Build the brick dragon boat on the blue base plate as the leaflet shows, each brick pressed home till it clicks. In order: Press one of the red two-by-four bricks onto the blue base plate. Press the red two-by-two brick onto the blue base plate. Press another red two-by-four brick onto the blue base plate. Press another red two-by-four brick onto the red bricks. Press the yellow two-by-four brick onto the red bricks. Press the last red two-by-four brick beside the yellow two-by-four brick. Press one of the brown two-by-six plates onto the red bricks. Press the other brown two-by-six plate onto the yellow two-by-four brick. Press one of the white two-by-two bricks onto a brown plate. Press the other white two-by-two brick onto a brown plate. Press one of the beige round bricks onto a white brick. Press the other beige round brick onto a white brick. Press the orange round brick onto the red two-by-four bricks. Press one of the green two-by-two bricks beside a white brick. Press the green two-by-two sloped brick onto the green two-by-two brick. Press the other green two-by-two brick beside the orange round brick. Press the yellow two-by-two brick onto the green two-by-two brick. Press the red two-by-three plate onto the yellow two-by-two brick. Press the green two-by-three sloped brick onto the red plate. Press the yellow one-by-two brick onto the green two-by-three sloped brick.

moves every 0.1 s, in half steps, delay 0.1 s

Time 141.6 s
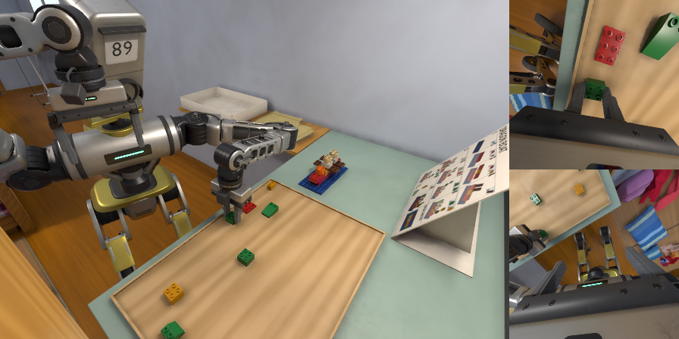C534 R428566356500600500417500444110e358524342 L484639385500600500582500442031e526598442

hold
L500502500
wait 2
L505482504
L512460510
L529450523
L547452537
L566462551
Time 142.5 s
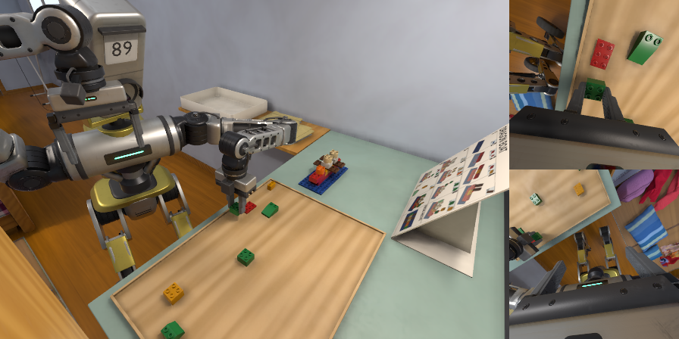C534 R428566356500600500417500444110e358524342 L489630388500600500582500442031e526594446

L576472560
L579480563500502500500
L581484564
L583486564500502500500
L581486566
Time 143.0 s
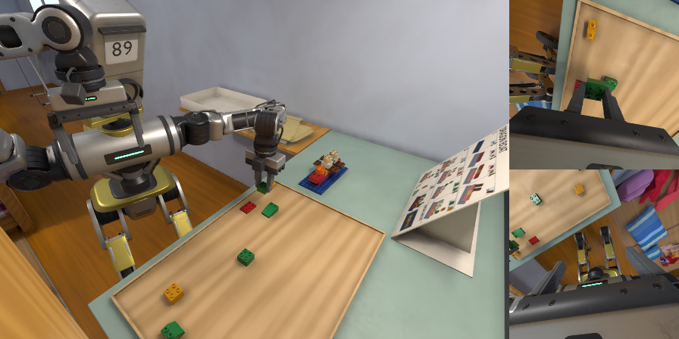C534 R428566356500600500417500444110e358524341 L510624405500600500581500442031e519589472

L581484564501504498500
L581484564e471496541
L581484564
L581484564501502498500
L581484564501504498500
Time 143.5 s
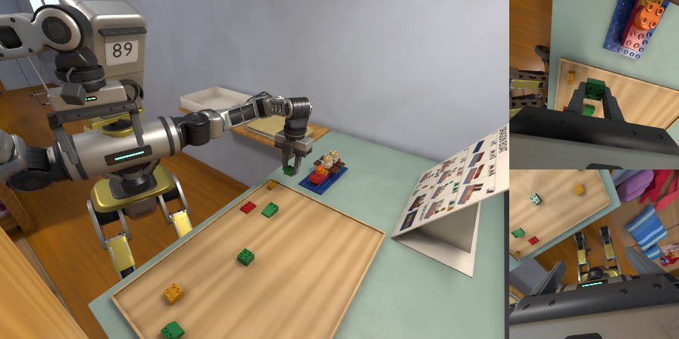C534 R428566356500600500417500444110e358525342 L533619423500600499580500440031e509587487

L581486564
L581486564502504501500
L583486564
L582486562501502498500
L582484562501502498500
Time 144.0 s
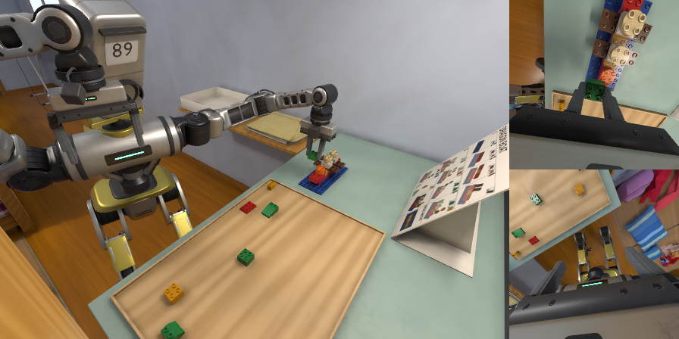C534 R428566356500600500417500444110e358525342 L556615441499600500578501438031e508586489

L584484562501504498500
L579486559
L551494538
L525498516
L513500506
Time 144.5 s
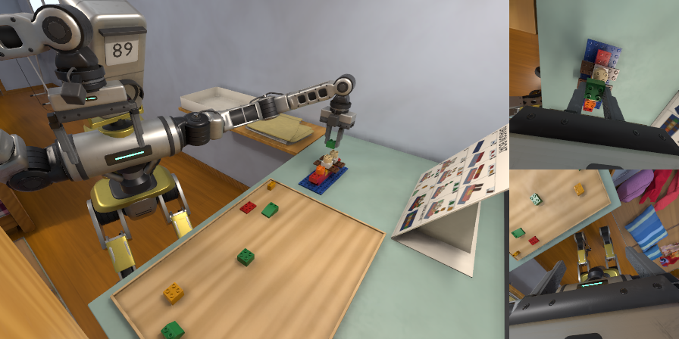C534 R428566356500600500417500444110e358525342 L573612456499600499577500436031e513587482

L511500505
L513500506501502498500e505496491
L511498505e504496493
L510500507e505498491
L509504513499500502500e506504493
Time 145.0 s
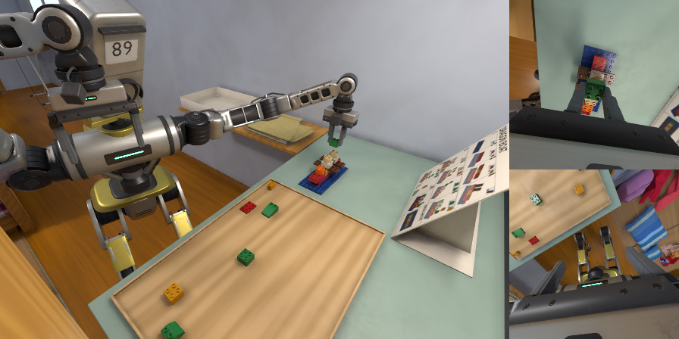C534 R428566356500600500417500444110e358524342 L576611458500600500576499435031e514587480

L507508519499498502500e501502498
L507504519e501500496
L510498507e507504490
L517498499502502499500e511508483
L523508507e514510479
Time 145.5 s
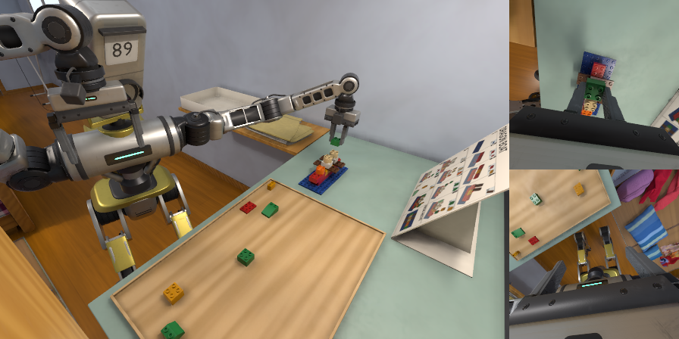C534 R428566356500600500417500444110e358525342 L579612461500600499577500436031e516587478

L521516513500502500500e482414511
L510516507e477414522
L507514504
Le476416526
L504508501e476414526
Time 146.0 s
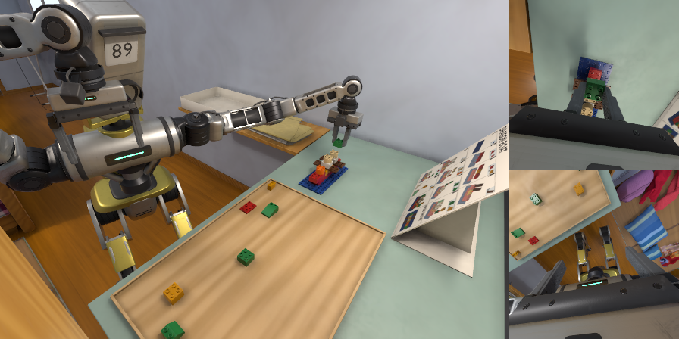C534 R428566356500600500417500444110e358525342 L582615462500600500576500435031e517589475

R500500500 Le476414526
Le476414526
hold
hold
L499518502
L499536502500502500500
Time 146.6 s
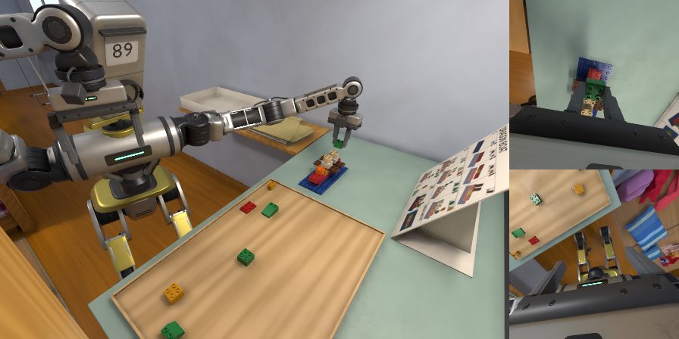C534 R428566356500600500417500444110e358525342 L583615462500600500576500435031e517589475

L499540502
L500536500
L498532499
L498526499
L499516498
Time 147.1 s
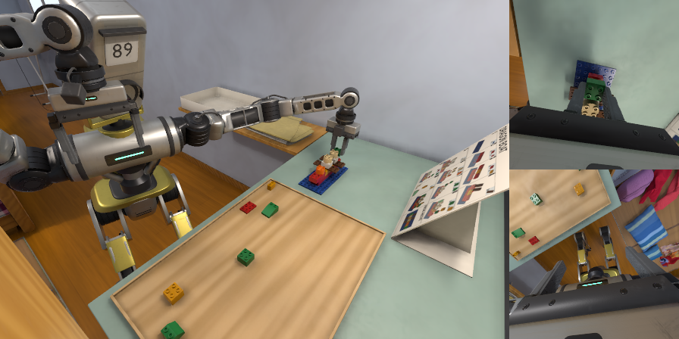C534 R428566356500600500417500444110e358525342 L582625463500600500575500434031e515588480

L497510497
L499508498
L500506500
L500510500
L500516500
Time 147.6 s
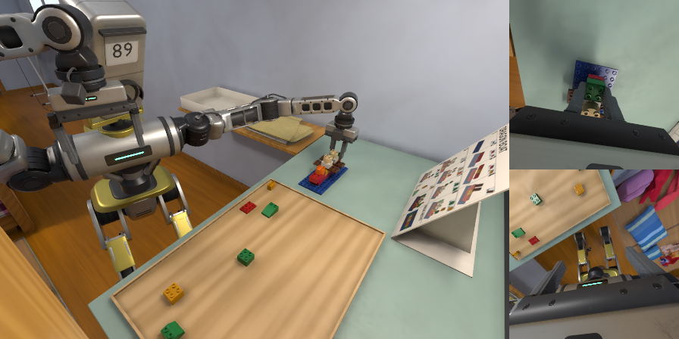C534 R428566356500600500417500444110e358525342 L582629462500600500575500434031e514587481

L500522500
L500526500
L500528500
hold
hold
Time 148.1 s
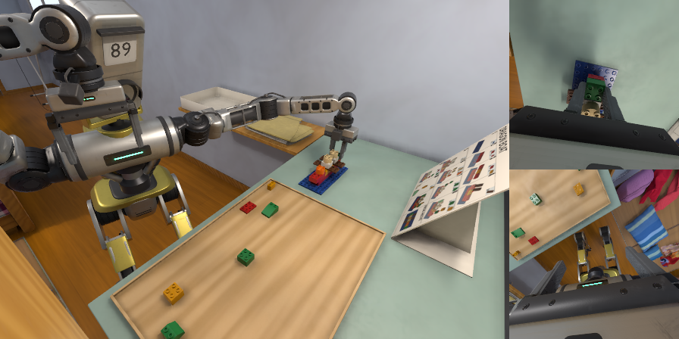C534 R427566356501600500417500444110e358525342 L582629462502600499575498434031e513587482

L500514500
L500504500
L500498500
L500494500
L501494498
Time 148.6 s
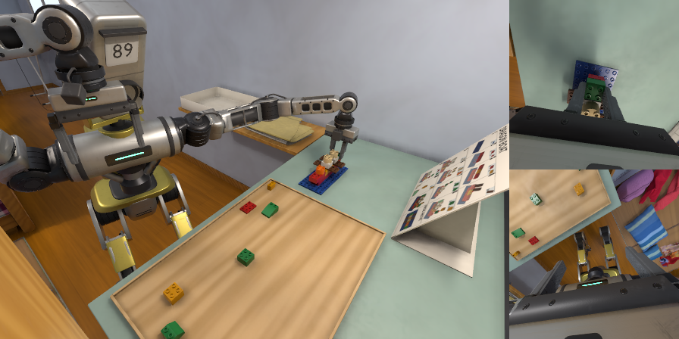C534 R428566356500600500417500444110e358525342 L582628462500600500575500434031e514587481

hold
L502502499
L502506501
L500512500
L498516499
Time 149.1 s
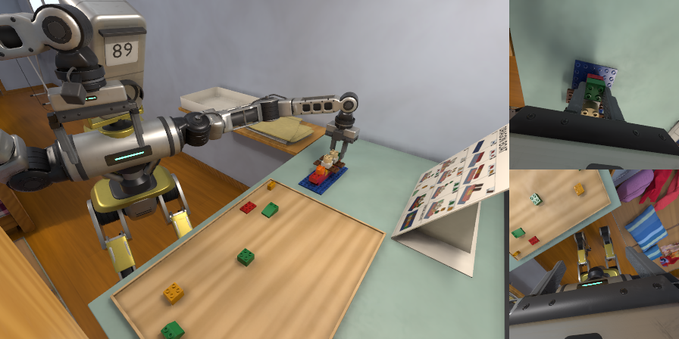C534 R428566356500600500417500444110e358525342 L582629462500600500575500434031e514588480

L500518500
L500522500
L500518500
hold
hold
L500510500
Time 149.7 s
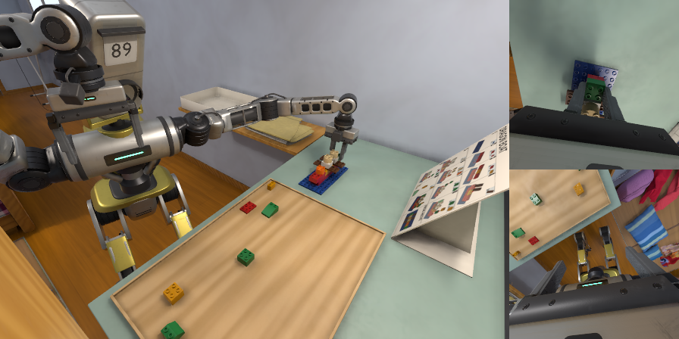C534 R427566356500600500417500444110e358525342 L582630462501600500575499434031e514587481

L500502500501500502516
L500500500
hold
hold
L500496500
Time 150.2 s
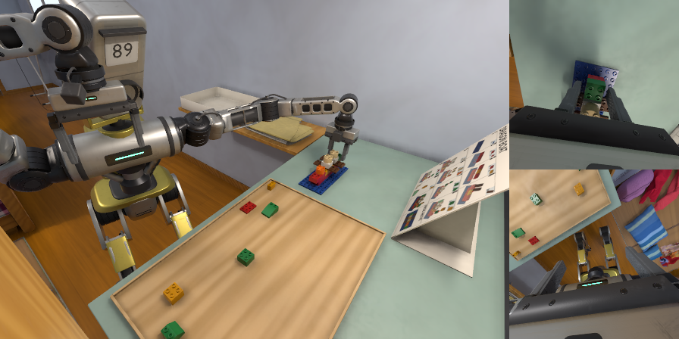C534 R428566356500600500417500444110e358525342 L582630462500600500575500434047e514587481

L500476500
L499454498
L488438484
L476434468500498500500
L458450446500488500500
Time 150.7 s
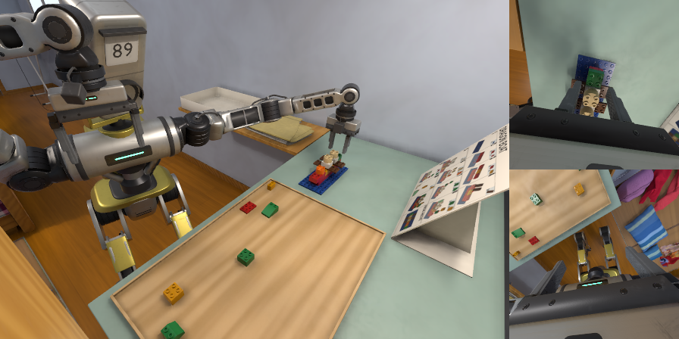C534 R428566356500600500417500444110e358525342 L580619459500600500575500434047e515588479

L443474425500474500500
L435494416500460500500
L432506413499452502500
L430510412499448502500
L430510412499448502500
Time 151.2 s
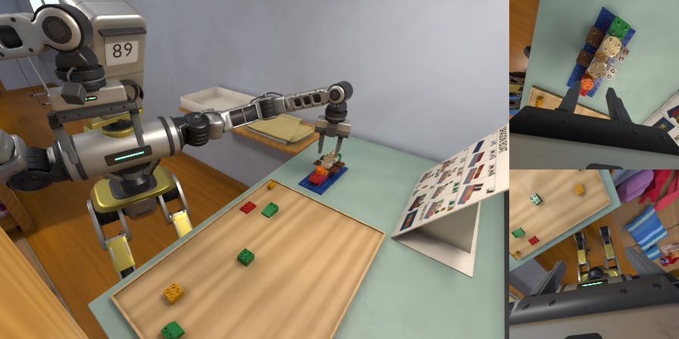C534 R428566356500600500417500444110e358525342 L564614438501600501593500462047e513586482

L432510413498448501500
L433512411498448501500
L431512411499448502500
L431510411499448502500
L433508411498448501500
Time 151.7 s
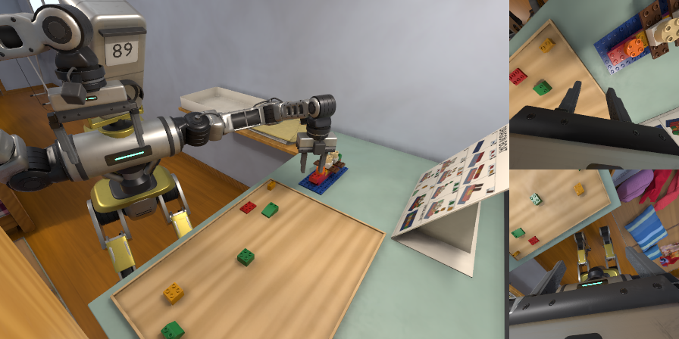C534 R428566356500600500417500444110e358525342 L545616414501600501599499511047e517589476

L432508413498448501500e527520437
L432510413499448502500e525516428
L434510414499448502500e523508423
L434510414499448502500e518504424
L432508413500448500500e515496421
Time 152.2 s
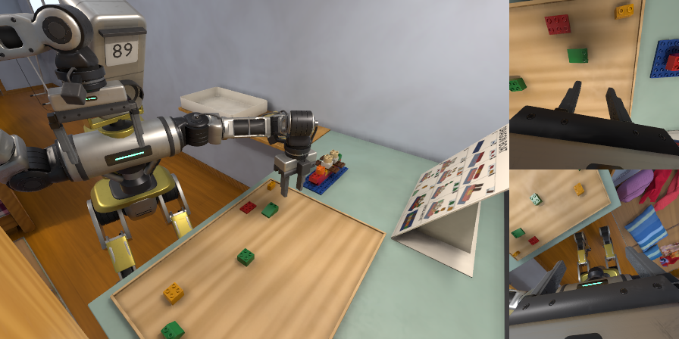C534 R428566356500600500417500444110e358525342 L527619390500600500582500557047e524595457

L432508413500448500500e511484422
L432508413498448499500e505474420
Re499496498 L432508413498448501500e499464420
L434510414499448502500e493462419
L436510414500448500500e486474412
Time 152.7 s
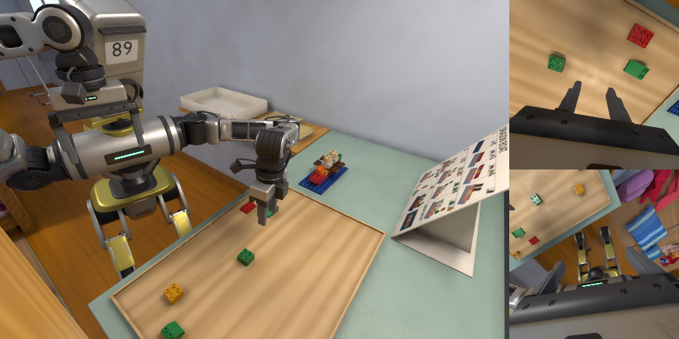C534 R428566356500600500417500444110e358524342 L508621366500600500546500589047e526589434

L434508414498448499500e479486408
L434508414498448499500e472494406
L434508414498448501500e465494408
L432508413498448501500e456496408
L432508413498448499500e449494412
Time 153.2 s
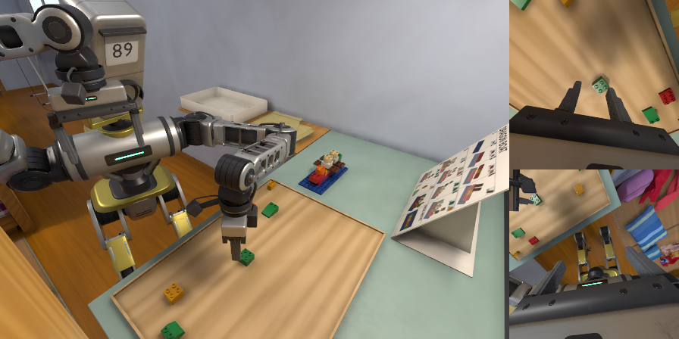C534 R428566356500600500417500444110e358525342 L489623342500600500498500600047e519585408

L434510414500450500500e442492416
L434508414500450500500
L434508412498448499500
L436510414498448499500
L443514425498448499500
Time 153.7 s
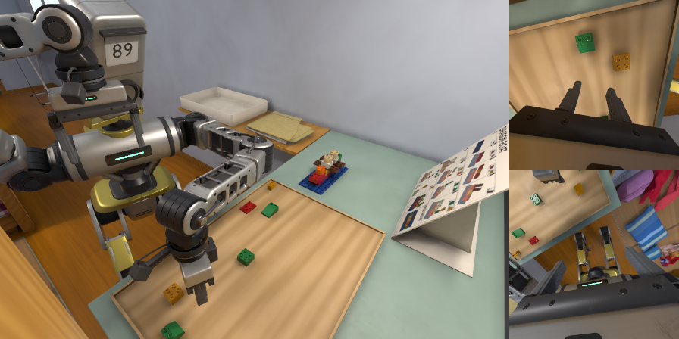C534 R428566356500600500417500444110e358525342 L470626318500600501451499587047e501583384

L452520438498450501500
L467524457498462501500
L483524474498476499500
L493516488498488499500
hold
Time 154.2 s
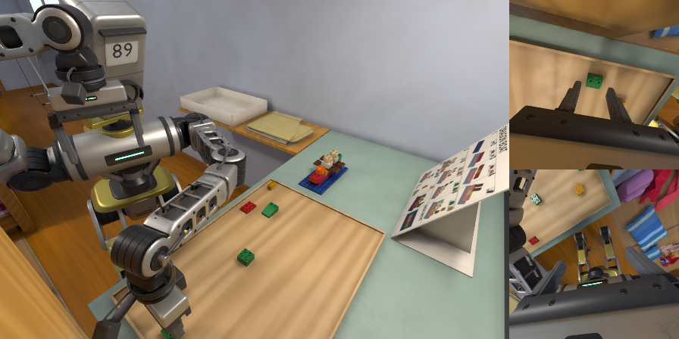C534 R428566356500600500417500444110e358525342 L460631305500600500424500565047e484585373

hold
hold
L502516501500498500500
L502532501
L502536501
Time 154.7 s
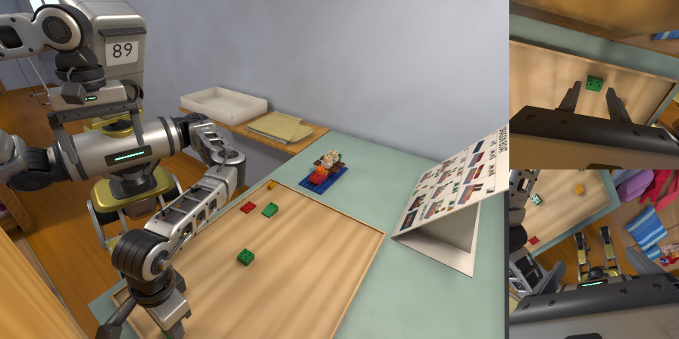C534 R428566356500600500417500444110e358525342 L460634305500600500423500563047e484586373

L502528501
L500516500
L500504500
hold
L500500500500500500460
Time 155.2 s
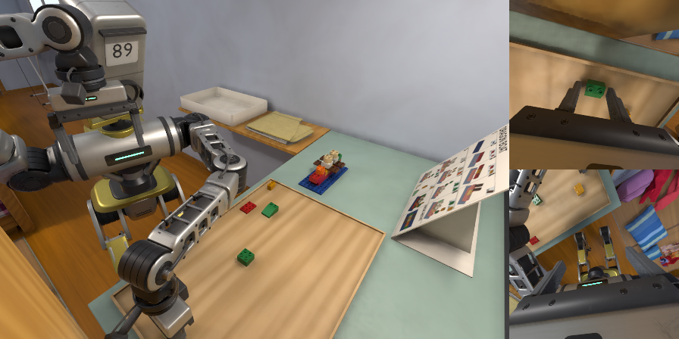C534 R428566356500600500417500444110e358525342 L461639305500600500423500563047e485589373

L500500500500500500460
L500500500500500500462
hold
hold
L500502500
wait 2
R500496500 L500498500e500490500
R500484500e499484502 L500486500e500478500
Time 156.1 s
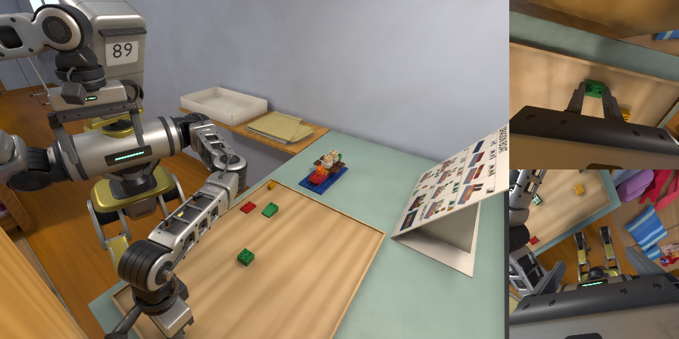C534 R428566356500600500417500444110e358525342 L461639305500600500423500563031e485589373

R500468500e499468502 L500468500e500466500
R500456500e500460500 L500454500e500458500
R500452500e502458501 L500450500e498454499
R500454500e502458501 L500454500e498456499
R500458500e500458500 L500458500e498460499
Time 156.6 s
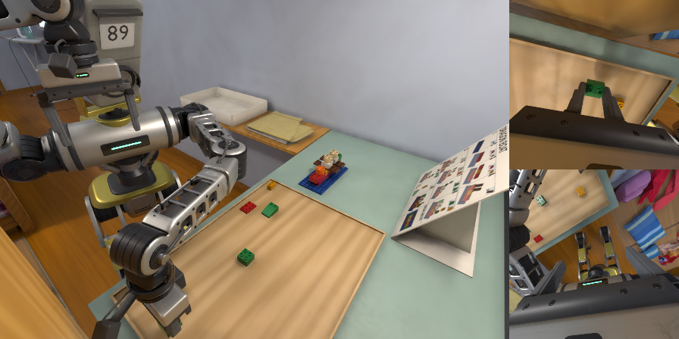C534 R428555356500600500417500444110e358517342 L461628305500600500423500563031e485580373

R500458500e500458500 L500460500e498460499
R500458500e500458500 L500460500e500458500
R500462500e500458500 L500462500e500460500
R500474500e499462498 L500472500e500466500
Re499478498
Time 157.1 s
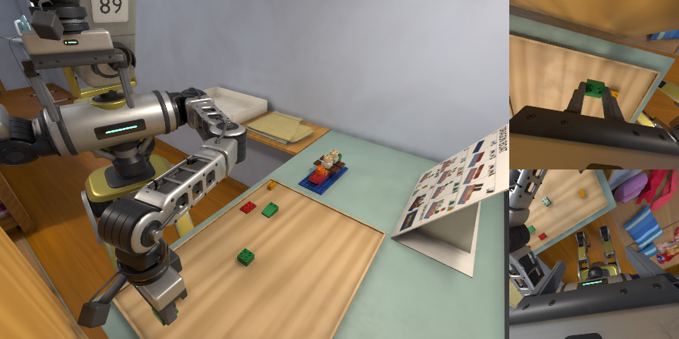C534 R428544356500600500417500444110e358505342 L461617305500600500423500563031e485568373

hold
hold
hold
hold
L513498519500512500500
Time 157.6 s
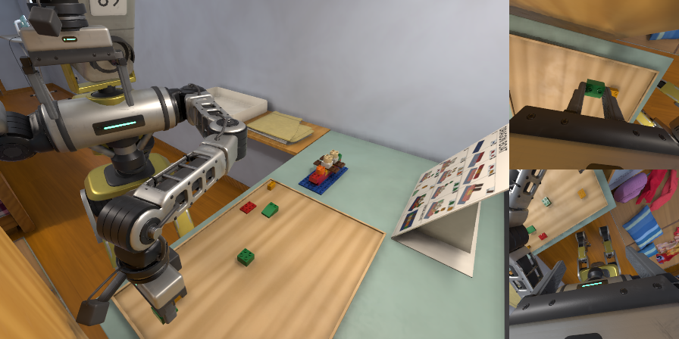C534 R428544356500600500417500444110e358502342 L461617305500600500423500563031e485566373

L530498538500526500500
L544498555500538500500
L553498568502544501500
L560498578502548501500
L565498584502548501500e576502575
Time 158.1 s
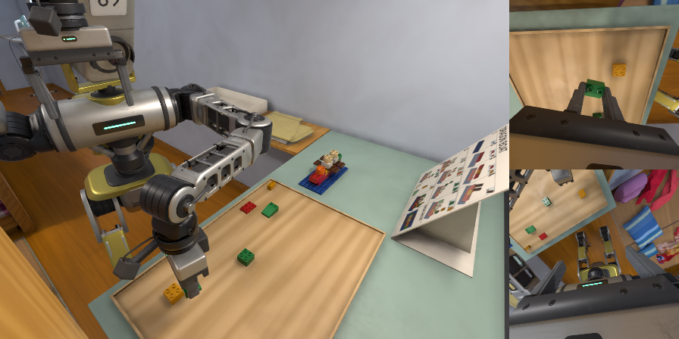C534 R428543356500600500417500444110e358502342 L471616319500600499446501584031e499567382

L566498586502548501500e569498583
L568498587502548501500e562500585
L568498587502548501500e554498591
L567498589502548501500
L567498589502550501500
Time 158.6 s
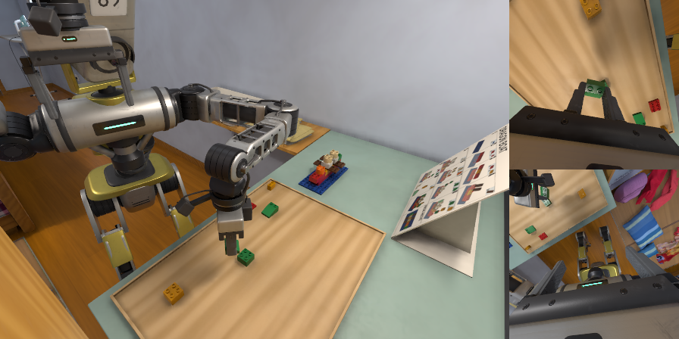C534 R428544356500600500417500444110e358502342 L490616342500600499489501599031e518567406

L568498587502550501500
L567498584502548499500
L567498584502548499500
L566498586502548501500
L568498587500548500500
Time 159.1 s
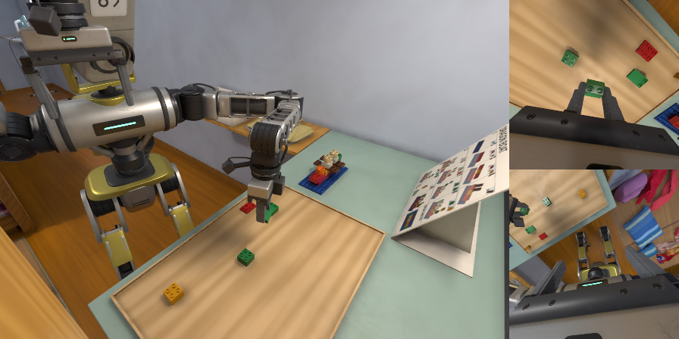C534 R428543356500600500417500444110e358503342 L508615366500600500536500593031e526568433

L568498587500548500500
L566498586502548501500
L566498586502550501500
L567498584501550498500
L567498584501548498500
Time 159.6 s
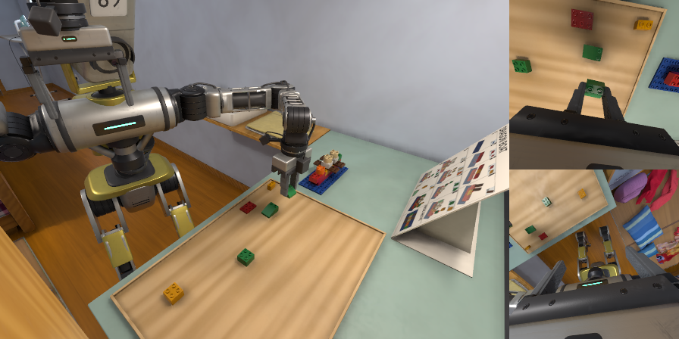C534 R428543356500600500417500444110e358503342 L527615391499600500574501567031e523569460

L566498586502548501500
L566498586500548500500
L567498584500550500500
L567498584501550498500
L566498586501550498500
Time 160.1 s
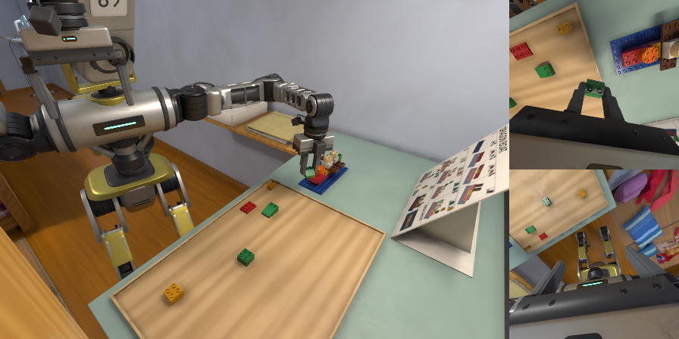C534 R428543356500600500417500444110e358503342 L545614414499600500596501527031e516567478

L566498586500548500500
L566498586500548500500
Re500498500 L567498584501550498500e490504514
L567498584501550498500
L569498585501550498500
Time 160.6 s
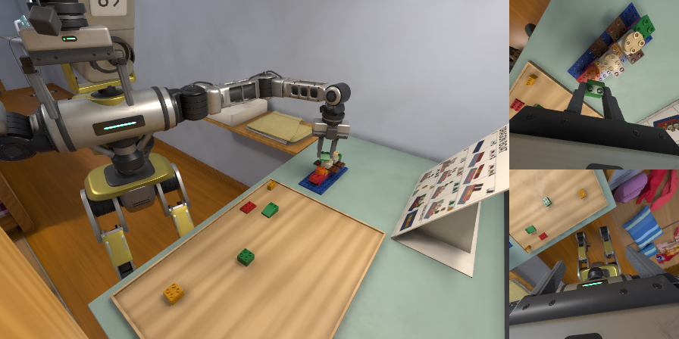C534 R428543356500600500417500444110e358502342 L564614438499600499598500481031e510567486

L567498584502550499500
L559498576502548499500
L552500565501546498500
L542498550501538498500
L531500536501526498500
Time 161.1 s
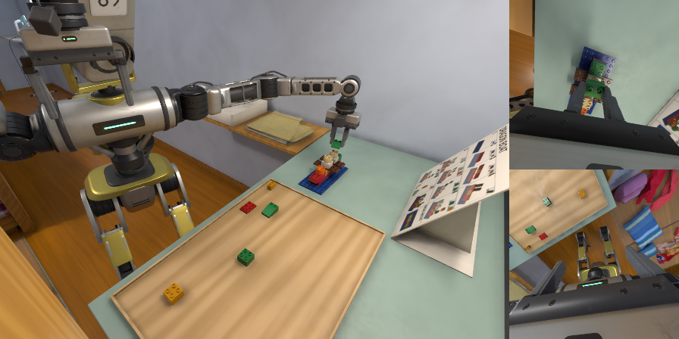C534 R428543356500600500417500444110e358502342 L580613460499600500581500441031e512567483

L518506518
L507510504
hold
L499502498500502500500
hold
